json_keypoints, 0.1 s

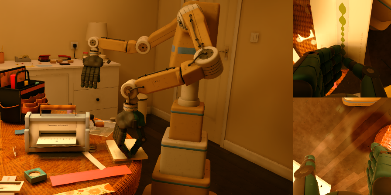R 661 -241 887, 0 0 -100, 0 100 0, 156, tips 0 -96 181, 43 93 184, 14 93 184, -14 93 184, -43 93 184. L 213 552 788, -2 -1 -100, -88 -47 2, 4, tips 0 17 180, 43 -12 183, 14 -12 183, -14 -12 183, -43 -12 183. Camera -71 1832 1362, 17 -95 -25, -98 -19 6
{"right": {"points": [661.3, -241.2, 1007.0, 661.2, -329.5, 887.1, 661.2, -153.1, 886.9], "thumb": [0.0, -95.8, 180.6], "index": [42.7, 92.9, 183.7], "middle": [14.2, 92.9, 183.7], "ring": [-14.2, 92.9, 183.7], "little": [-42.7, 92.9, 183.7]}, "left": {"points": [215.6, 553.8, 908.3, 202.6, 546.5, 788.6, 223.8, 557.7, 788.1], "thumb": [0.0, 17.2, 180.0], "index": [42.7, -12.5, 183.1], "middle": [14.2, -12.5, 183.1], "ring": [-14.2, -12.5, 183.1], "little": [-42.7, -12.5, 183.1]}}

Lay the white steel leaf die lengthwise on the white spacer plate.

{"right": {"points": [661.7, -240.7, 1007.3, 661.6, -329.0, 887.4, 661.7, -152.6, 887.3]}, "left": {"points": [215.9, 554.0, 908.1, 204.8, 547.7, 788.3, 222.5, 557.1, 787.9], "thumb": [0.0, 4.2, 174.0], "index": [42.7, -8.5, 181.1], "middle": [14.2, -8.5, 181.1], "ring": [-14.2, -8.5, 181.1], "little": [-42.7, -8.5, 181.1]}}
